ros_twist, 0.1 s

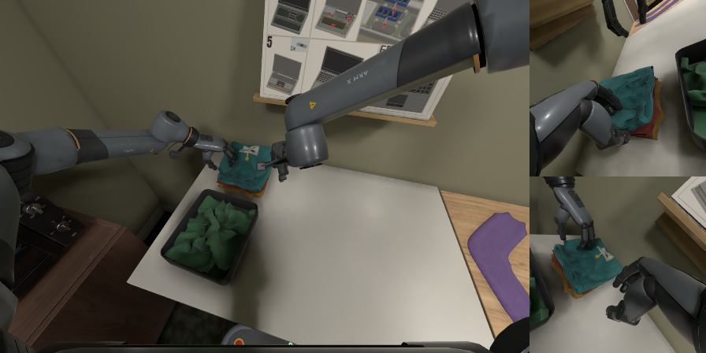R 531 -44 156, 8 1 -100, 98 16 8, 37, tips 17 20 123, 26 73 125, 6 74 124, -15 73 121. L 636 154 74, 3 -13 -99, -27 95 -13, 42, tips 17 -18 123, 26 -76 124, 6 -76 124, -15 -76 121. Base. Head 0 49. Camera 129 0 588, 66 0 -75, 0 -100 0

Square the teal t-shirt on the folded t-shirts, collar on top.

right_twist: {linear: {x: 0.000, y: 0.000, z: 0.000}, angular: {x: 0.00, y: 0.00, z: 0.00}}
right_gripper: {position: 0.037}
right_thumb: {thumb_x: 0.000, thumb_y: 0.000, thumb_z: 0.000}
right_index: {index_x: 0.000, index_y: 0.000, index_z: 0.000}
right_middle: {middle_x: 0.000, middle_y: 0.000, middle_z: 0.000}
right_ring: {ring_x: 0.000, ring_y: 0.000, ring_z: 0.000}
left_twist: {linear: {x: 0.000, y: 0.000, z: 0.000}, angular: {x: 0.00, y: 0.00, z: 0.00}}
left_gripper: {position: 0.036}
left_thumb: {thumb_x: -0.001, thumb_y: -0.048, thumb_z: 0.000}
left_index: {index_x: 0.003, index_y: 0.042, index_z: 0.000}
left_middle: {middle_x: 0.000, middle_y: 0.036, middle_z: 0.000}
left_ring: {ring_x: 0.003, ring_y: 0.035, ring_z: 0.000}
cmd_vel: {linear: {x: 0.000, y: 0.000}, angular: {z: 0.00}}
head: {pan: 0.00, tilt: 0.00}
